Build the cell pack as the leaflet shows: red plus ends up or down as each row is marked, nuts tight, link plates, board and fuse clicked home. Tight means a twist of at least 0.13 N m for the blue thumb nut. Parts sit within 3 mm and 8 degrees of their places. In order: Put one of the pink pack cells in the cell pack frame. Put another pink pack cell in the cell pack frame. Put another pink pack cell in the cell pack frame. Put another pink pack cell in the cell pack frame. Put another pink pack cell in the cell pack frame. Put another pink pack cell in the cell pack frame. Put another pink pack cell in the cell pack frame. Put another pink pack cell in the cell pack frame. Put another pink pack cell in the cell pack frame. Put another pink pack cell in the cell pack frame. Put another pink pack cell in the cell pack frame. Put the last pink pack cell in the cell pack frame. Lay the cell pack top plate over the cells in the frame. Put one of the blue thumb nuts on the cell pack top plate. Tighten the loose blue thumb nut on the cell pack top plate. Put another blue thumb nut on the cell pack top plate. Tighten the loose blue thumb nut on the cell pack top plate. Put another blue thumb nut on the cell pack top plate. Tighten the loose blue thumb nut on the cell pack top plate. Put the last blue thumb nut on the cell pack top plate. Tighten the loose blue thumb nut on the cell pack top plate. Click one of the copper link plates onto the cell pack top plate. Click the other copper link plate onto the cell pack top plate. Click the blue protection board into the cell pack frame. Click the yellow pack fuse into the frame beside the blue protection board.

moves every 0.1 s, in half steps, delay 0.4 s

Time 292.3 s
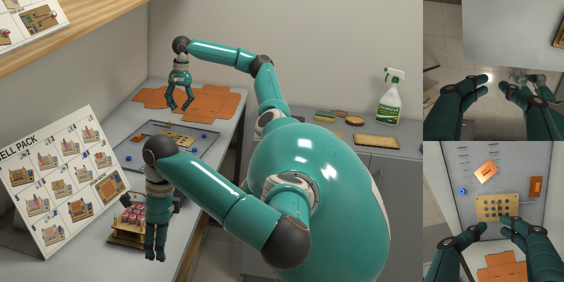C525 R483682717500600500407500537021t500480645i512518647m488519646e556636711 L484675483500600500514500599017t500518645i512483646m488483647e543637441

R502554501502500507500
R502534501503500505500i500501500
R500516500
R500504500
hold
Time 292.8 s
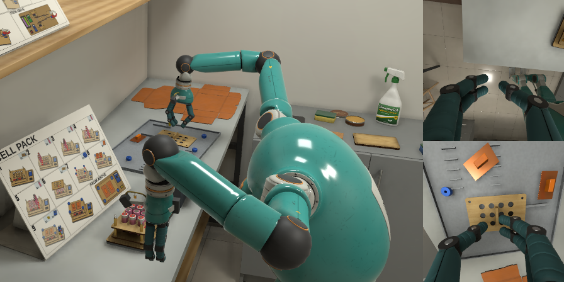C525 R484699717493600503407492537019t500481646i512517647m488518646e562632710 L484675483500600500514500599017t500518645i512483646m488483647e543637441

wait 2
R495506503
R491512503
R488520505500498500500
R485526506
R490528505
R495524503
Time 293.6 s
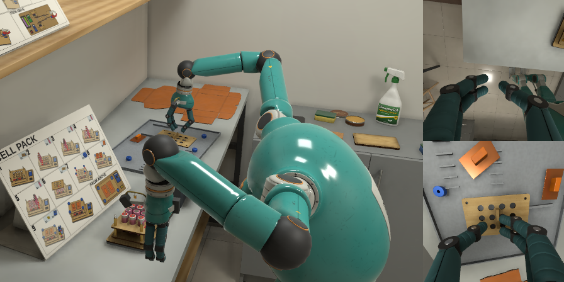C525 R483703718491600504407491537020t500481646i512518647m488518646e562631710 L484675483500600500514500599017t500518645i512483646m488483647e543637441

R500518500
R500512500
hold
hold
hold
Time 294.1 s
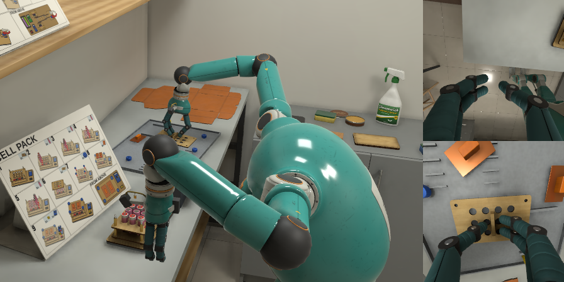C525 R481709719491600504407491536020t500481646i512518647m488518646e559635711 L484675483500600500514500599017t500518645i512483646m488483647e543637441

Rt500506500i500495500m500496501
hold
Ri500495500m500495500
Rt500505500i500495500m500494500
Rt500505500i500495500m500494500
Rt500505500i500495500m500494500
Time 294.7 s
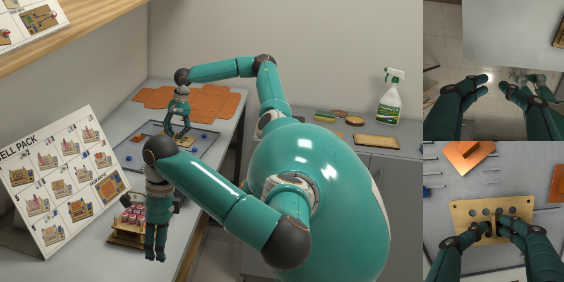C525 R481710719491600504407491536016t500483646i512516647m488517647e558635711 L484675483500600500514500599017t500518645i512483646m488483647e543637441

Rt500505500i500494500m500494500
Rt500503499i500498499m500497499
Rt500507496i500495497m500494497
Rt500511494i500492496m500491496
Rt500513494i500491496m500490496
